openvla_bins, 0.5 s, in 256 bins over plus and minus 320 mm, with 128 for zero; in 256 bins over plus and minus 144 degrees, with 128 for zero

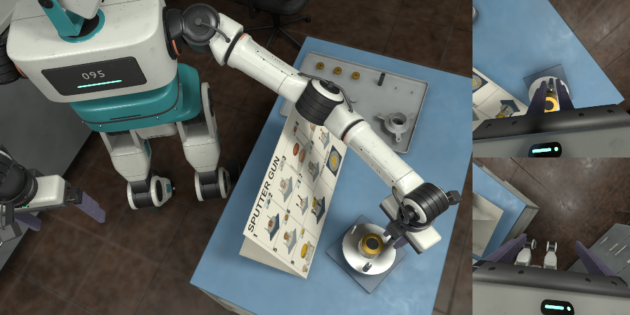R -349 129 844, 12 43 89, -99 13 6, 128. L 386 198 998, 11 43 89, 50 75 -43, 24. Base. Camera 1127, -12 -43 -89

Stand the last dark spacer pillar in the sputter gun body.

128 128 128 128 128 128 255 127 101 111 127 126 124 69 128 128 128
